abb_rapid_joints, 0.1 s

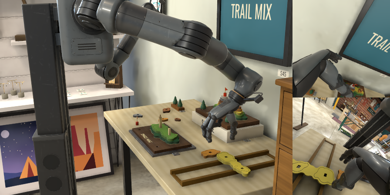R joints 65 37 -86 73 108 -92 -134, 489 -160 94, -1 -2 -100, -100 0 1, 69, tips 17 4 123, 27 89 125, 6 89 124, -13 40 66. L joints 1 18 35 135 50 -90 60, 490 377 405, 43 -72 -54, -78 -60 17, 96, tips 17 13 122, 29 -106 123, 6 -107 125, -18 -107 121. Torso joints 834. Base. Camera 112 -1261 566, 10 96 -27, 99 -11 -3
T_ROB_R: MoveAbsJ [65.4,36.8,-85.9,73.4,107.6,-91.7,-133.7], vmax, fine, tool0;
T_ROB_R: g_MoveTo 68.5;
T_ROB_R: Set_thumb [16.8,4.2,123.5];
T_ROB_R: Set_index [27.4,89.0,124.8];
T_ROB_R: Set_middle [5.6,89.4,124.5];
T_ROB_R: Set_ring [-13.1,40.2,66.4];
T_ROB_L: MoveAbsJ [1.2,18.2,34.9,135.1,50.3,-90.2,59.6], vmax, fine, tool0;
T_ROB_L: g_MoveTo 96.0;
T_ROB_L: Set_thumb [16.8,12.6,122.0];
T_ROB_L: Set_index [29.1,-105.9,123.5];
T_ROB_L: Set_middle [5.6,-106.9,124.6];
T_ROB_L: Set_ring [-18.0,-107.0,121.0];
Set_torso [834.2];
Set_base [0.0,0.0,0.0];

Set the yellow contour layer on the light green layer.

T_ROB_R: MoveAbsJ [63.7,33.8,-86.1,64.9,105.9,-92.2,-139.0], vmax, fine, tool0;
T_ROB_R: g_MoveTo 68.3;
T_ROB_R: Set_thumb [16.9,3.8,123.5];
T_ROB_R: Set_index [27.7,89.5,124.8];
T_ROB_R: Set_middle [5.6,89.5,125.3];
T_ROB_R: Set_ring [-13.4,40.4,66.2];
T_ROB_L: MoveAbsJ [1.2,18.2,35.0,135.1,50.3,-90.2,59.6], vmax, fine, tool0;
